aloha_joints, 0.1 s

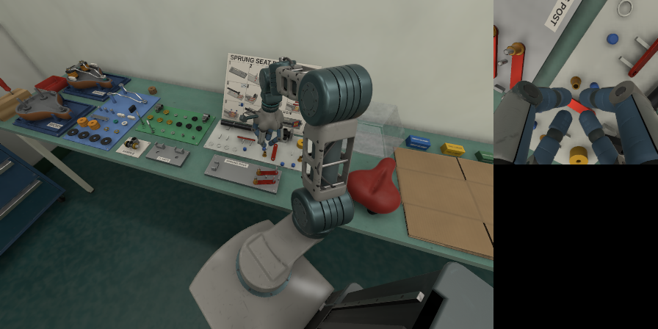R joints 94 -70 15 105 0 60 44, 385 -314 883, 0 0 -100, 38 -93 0, 20, tips 0 -20 158, 19 0 157, 0 19 157, -20 0 158. Torso joints 501. Camera -3 115 1465, 47 -39 -79, -64 -77 0
[1.641, -1.224, 0.259, 1.835, -0.004, 1.050, 0.771, 0.13, 0.000, -0.020, 0.158, 0.019, 0.000, 0.157, 0.000, 0.019, 0.157, -0.020, 0.000, 0.158, 0.501]

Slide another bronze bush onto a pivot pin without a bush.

[1.642, -1.227, 0.278, 1.854, -0.001, 1.010, 0.769, 0.13, 0.000, -0.020, 0.158, 0.019, 0.000, 0.157, 0.000, 0.019, 0.157, -0.020, 0.000, 0.158, 0.501]
